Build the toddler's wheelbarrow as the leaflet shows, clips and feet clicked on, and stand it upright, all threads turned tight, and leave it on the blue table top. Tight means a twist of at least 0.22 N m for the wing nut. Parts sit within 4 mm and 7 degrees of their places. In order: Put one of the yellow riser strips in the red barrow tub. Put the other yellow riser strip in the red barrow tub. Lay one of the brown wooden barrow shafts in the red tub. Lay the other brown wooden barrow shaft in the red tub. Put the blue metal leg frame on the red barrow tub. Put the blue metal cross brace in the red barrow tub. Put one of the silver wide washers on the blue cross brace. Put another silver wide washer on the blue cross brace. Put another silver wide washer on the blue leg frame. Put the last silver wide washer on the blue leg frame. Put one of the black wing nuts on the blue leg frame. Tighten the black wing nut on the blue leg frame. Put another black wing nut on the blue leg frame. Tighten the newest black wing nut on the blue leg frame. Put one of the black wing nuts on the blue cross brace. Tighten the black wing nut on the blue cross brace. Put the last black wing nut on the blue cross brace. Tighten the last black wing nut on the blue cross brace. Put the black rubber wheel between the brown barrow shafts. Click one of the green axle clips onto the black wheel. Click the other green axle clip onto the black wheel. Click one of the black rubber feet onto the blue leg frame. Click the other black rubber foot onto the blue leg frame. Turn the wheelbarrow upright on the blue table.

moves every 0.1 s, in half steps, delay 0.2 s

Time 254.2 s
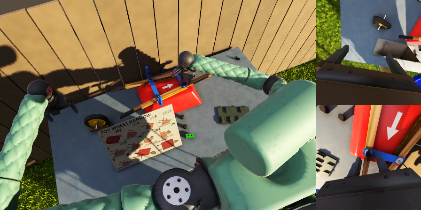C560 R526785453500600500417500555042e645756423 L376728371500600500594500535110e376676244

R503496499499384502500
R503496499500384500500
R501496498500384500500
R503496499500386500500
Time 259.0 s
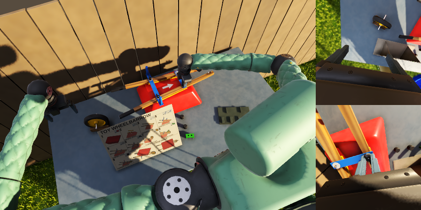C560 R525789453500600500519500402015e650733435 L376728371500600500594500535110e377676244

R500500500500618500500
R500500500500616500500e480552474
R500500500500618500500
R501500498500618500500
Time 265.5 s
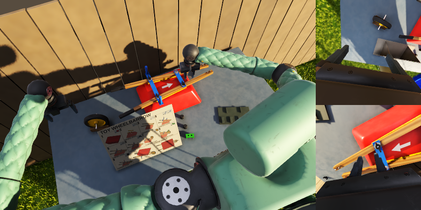C560 R534777460500600500402500480034e654743429 L376729371500600500594500535110e377676244

R607496579500480500500
R610496583500480500500e560474489
R606498578502482501500
R609500580502482501500
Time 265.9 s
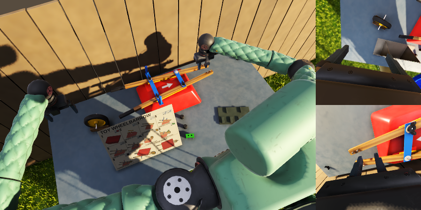C560 R556777477500600500406500466034e671735428 L376728371500600500594500535110e377676244

R611496581500480500500
R608496577500480500500
R608498577500482500500
R609498580500482500500
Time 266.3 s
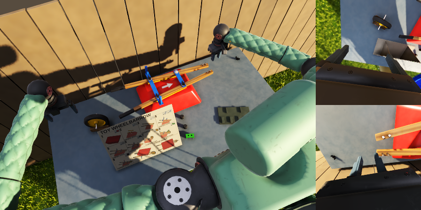C560 R579777495500600499412500453034e683729425 L376728371500600500594500535110e377676244

R609502580500480500500
R609508580502480501500
R606522578502482501500
R601542571503482499500
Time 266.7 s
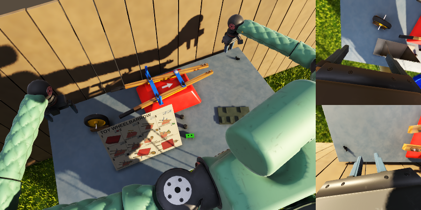C560 R602778512500600499419499441034e691723423 L376728371500600500594500535110e377676244

R589566563501484498500
R572592552501488498500
R550610538502492501500
R532618521502494501500
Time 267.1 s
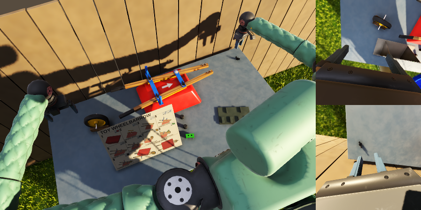C560 R621789527500600499427499432034e693722422 L376728371500600500594500535110e377676244

R516608508
R506578501
R501548498
R501518498
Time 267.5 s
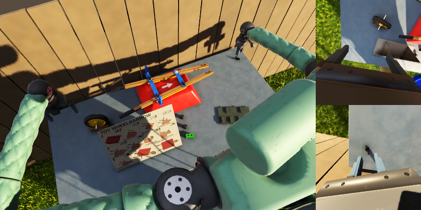C560 R627812532499600499430499429034e687729422 L376728372500600500594500535110e377676244

hold
hold
hold
hold
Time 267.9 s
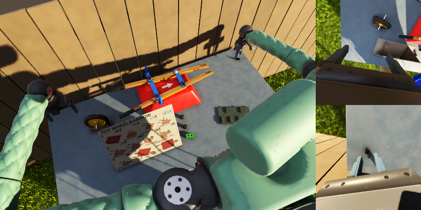C560 R627816532500600500429500429034e685731422 L376728371500600500594500535110e377676244

R498498499
hold
R501498498
hold
hold
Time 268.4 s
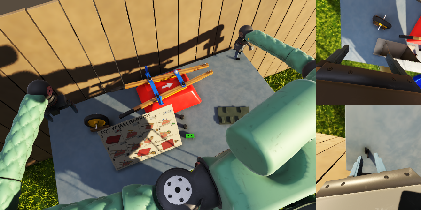C560 R627816532500600500429500429034e685731422 L376729371500600500594500535110e377676244

R506512497
R511524497
R511532497500498500500
R506532497
R504530497
